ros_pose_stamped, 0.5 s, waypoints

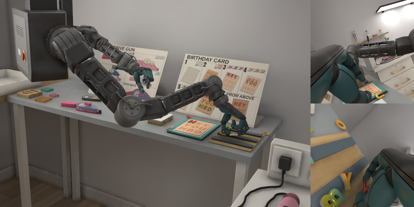R 600 -550 884, -13 -17 -98, 76 -65 2, 14, tips 18 26 107, 17 66 108, 6 44 64, -10 42 57. L 411 -147 1003, -9 -67 -74, -25 73 -64, 12, tips 15 -28 125, 15 -66 126, 6 -44 74, -10 -40 66. Base. Camera -363 -1582 1435, 48 83 -30, 87 -49 3
right_pose: {position: {x: 0.5999, y: -0.5505, z: 0.8838}, orientation: {x: 0.905, y: 0.412, z: -0.095, w: 0.052}}
right_gripper: {position: 0.0143}
right_thumb: {thumb_x: 0.0176, thumb_y: 0.0258, thumb_z: 0.1070}
right_index: {index_x: 0.0172, index_y: 0.0663, index_z: 0.1081}
right_middle: {middle_x: 0.0064, middle_y: 0.0438, middle_z: 0.0640}
right_ring: {ring_x: -0.0100, ring_y: 0.0416, ring_z: 0.0569}
left_pose: {position: {x: 0.4110, y: -0.1469, z: 1.0030}, orientation: {x: 0.101, y: -0.926, z: 0.353, w: 0.087}}
left_gripper: {position: 0.0119}
left_thumb: {thumb_x: 0.0151, thumb_y: -0.0278, thumb_z: 0.1246}
left_index: {index_x: 0.0152, index_y: -0.0659, index_z: 0.1257}
left_middle: {middle_x: 0.0064, middle_y: -0.0436, middle_z: 0.0745}
left_ring: {ring_x: -0.0101, ring_y: -0.0399, ring_z: 0.0663}
base: {forward: 0.0000, left: 0.0000, turn_left: 0.000}

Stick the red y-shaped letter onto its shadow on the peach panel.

right_pose: {position: {x: 0.5988, y: -0.4876, z: 0.8971}, orientation: {x: 0.803, y: 0.592, z: -0.055, w: 0.046}}
right_gripper: {position: 0.0000}
right_thumb: {thumb_x: 0.0170, thumb_y: 0.0278, thumb_z: 0.1059}
right_index: {index_x: 0.0183, index_y: 0.0612, index_z: 0.1063}
right_middle: {middle_x: 0.0063, middle_y: 0.0438, middle_z: 0.0660}
right_ring: {ring_x: -0.0100, ring_y: 0.0423, ring_z: 0.0581}
left_pose: {position: {x: 0.4108, y: -0.1466, z: 1.0027}, orientation: {x: 0.101, y: -0.926, z: 0.353, w: 0.087}}
left_gripper: {position: 0.0115}
left_thumb: {thumb_x: 0.0152, thumb_y: -0.0278, thumb_z: 0.1246}
left_index: {index_x: 0.0150, index_y: -0.0659, index_z: 0.1257}
left_middle: {middle_x: 0.0063, middle_y: -0.0436, middle_z: 0.0747}
left_ring: {ring_x: -0.0101, ring_y: -0.0399, ring_z: 0.0666}
